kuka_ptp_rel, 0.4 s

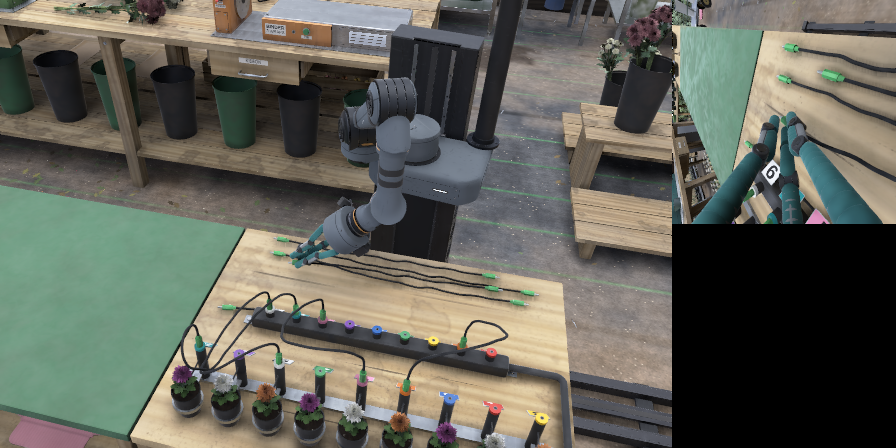R joints 42 -74 43 136 -78 53 13, 421 -175 857, 8 -70 -71, -91 24 -33, 14. Torso joints 736. Base. Camera 1415 286 1861, -73 -27 -63, -36 93 2

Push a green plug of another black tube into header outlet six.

PTP_REL {A1 -2.15, A2 15.15, A3 -15.36, A4 -2.61, A5 19.08, A6 -7.54, A7 -28.71}
GRIP(0.0)
SET_torso({t1 1.6})
